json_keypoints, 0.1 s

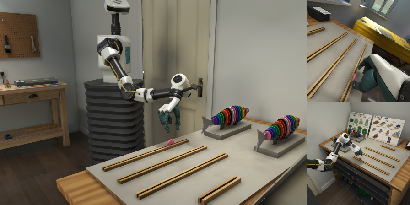R 475 -538 98, 17 -14 -97, -55 -83 2, 26, tips 15 18 124, 15 75 125, 6 43 74, -10 41 66, -21 39 59. Base. Camera 653 -1526 439, -25 94 -22, 97 26 -1
{"arm": {"points": [453.6, -520.6, 214.6, 487.2, -518.7, 97.1, 461.9, -556.7, 98.2], "thumb": [15.1, 18.5, 124.0], "index": [14.8, 75.0, 125.0], "middle": [6.0, 43.5, 74.2], "ring": [-9.8, 40.7, 65.6], "little": [-21.5, 39.5, 59.1]}, "base": [0.0, 0.0, 0.000]}

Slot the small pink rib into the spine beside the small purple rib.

{"arm": {"points": [449.9, -524.2, 190.6, 482.8, -524.4, 72.9, 455.6, -561.3, 74.3], "thumb": [15.2, 18.3, 124.0], "index": [14.6, 74.7, 125.0], "middle": [5.7, 43.5, 73.5], "little": [-21.3, 39.5, 59.2]}}
